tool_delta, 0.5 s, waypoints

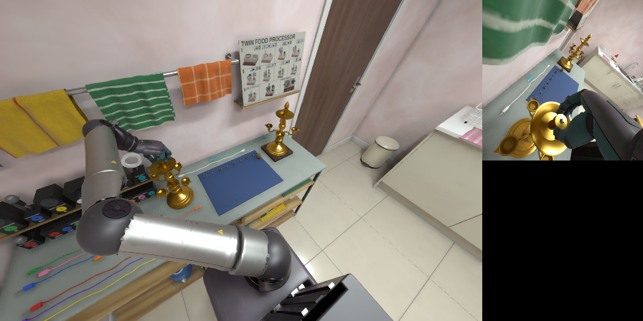R -350 515 474, -1 100 0, 86 1 52, 23, tips 15 28 124, 24 65 125, 6 66 125, -10 42 56, -22 41 51. Base. Camera 1654, 0 74 68, 100 0 0

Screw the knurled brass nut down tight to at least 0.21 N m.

R497501500499499530485t502518495i499493498m500492497r500501499l501499501 B500500500
